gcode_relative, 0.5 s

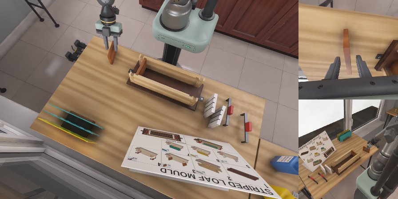R 336 -232 74, 37 9 -92, -22 98 0, 36. Base. Camera 721 140 701, -31 -12 -94, -40 92 1

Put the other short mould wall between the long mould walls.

G91 G1 X4.6 Y0.6 Z-10.0 A-0.4 B-0.1 C0.0 S36.2
